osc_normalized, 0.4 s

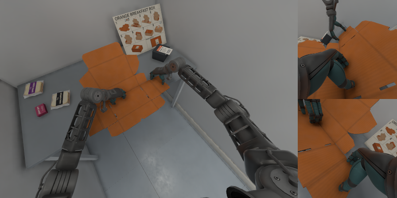R 660 -293 817, 0 0 -100, 84 55 0, 77, tips 14 0 125, 21 93 125, 4 91 124, -12 95 122. L 616 12 818, 16 5 -99, -29 96 0, 55, tips 15 -12 124, 20 -82 125, 4 -81 125, -13 -82 122. Base. Camera 222 -28 1436, 45 -20 -87, -41 -91 0

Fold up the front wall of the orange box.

[0.000, 0.000, 0.000, 0.000, 0.000, 0.000, -0.62, 0.000, 0.000, 0.000, 0.000, 0.000, 0.000, 0.000, 0.000, 0.000, 0.000, 0.000, 0.000, -0.004, -0.006, -0.026, 0.000, 0.000, 0.000, -0.14, 0.000, 0.000, 0.000, 0.006, 0.000, 0.005, 0.000, 0.000, 0.000, 0.000, 0.000, 0.000, 0.000, 0.000, 0.000]
